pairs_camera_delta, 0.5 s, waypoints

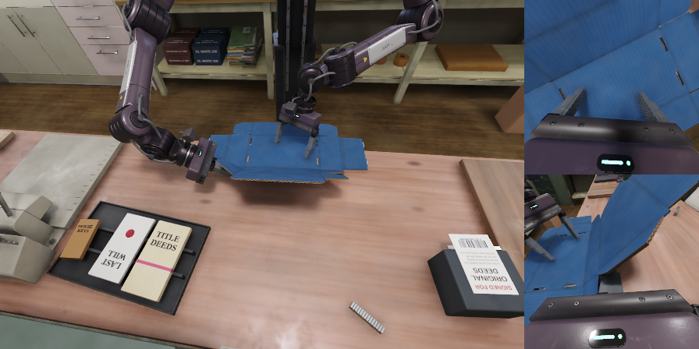R -70 -3 672, 90 35 27, -14 80 -59, 0. L 94 -89 775, -16 80 57, -79 -46 41, 100. Base. Camera 1390, -7 -60 -80

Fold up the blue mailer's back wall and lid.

R: position x=+15 y=-59 z=+38 rotation rx=+0.4 ry=-1.3 rz=+0.4 | L: position x=+4 y=+3 z=+11 rotation rx=-9.6 ry=-6.0 rz=+6.0 | base forward=+0 left=+0 turn_left=+0.0
